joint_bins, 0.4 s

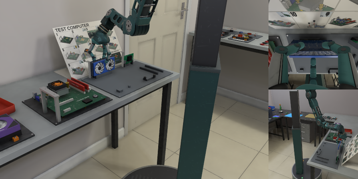R joints 47 22 74 39 -88 103, 428 -275 96, 0 0 -100, -85 -52 0, 60, tips 0 -38 152, 33 19 152, -33 19 152. Torso joints 806. Base. Camera -83 1042 579, 21 -88 -43, -97 -25 2

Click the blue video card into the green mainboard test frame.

128 128 127 128 129 127 84 128 134 128 122 125 128 134 125 128 128 128 128 128
